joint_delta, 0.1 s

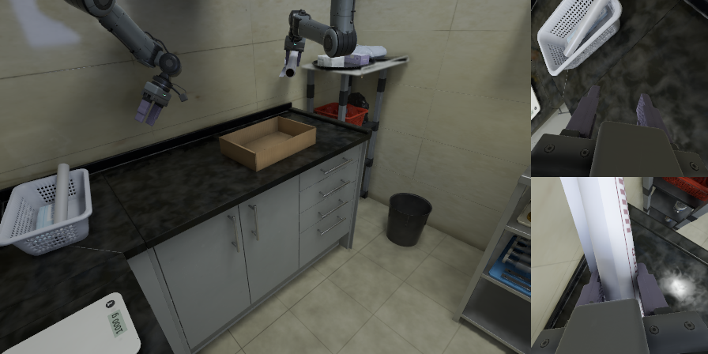R joints -3 3 -16 110 14 -82 18, 478 -163 1110, 40 5 -92, -23 -96 -15, 45. L joints -60 35 7 120 -68 -89 157, -31 450 1036, -33 54 -78, 84 -21 -51, 52. Torso joints 730. Base. Camera -1006 99 1338, 86 -5 -51, -9 -99 -6

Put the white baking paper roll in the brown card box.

R491568369501592523610495 L501500499500500500500500
